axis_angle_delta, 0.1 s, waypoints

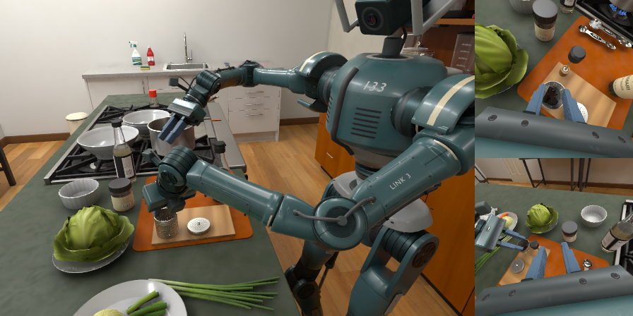R 535 -249 205, 72 31 -62, 39 -92 -1, 30. L 581 -77 87, 14 -56 -82, -97 -23 0, 34. Base. Camera 628 543 513, -33 -84 -44, -93 37 -1

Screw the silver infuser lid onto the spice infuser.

right position: 0.0 0.0 0.0; gripper: 7.0
left position: 0.0 0.0 0.0; rotation: -0.22 0.21 0.95 0.1
base: -0.1 -0.1 -0.1
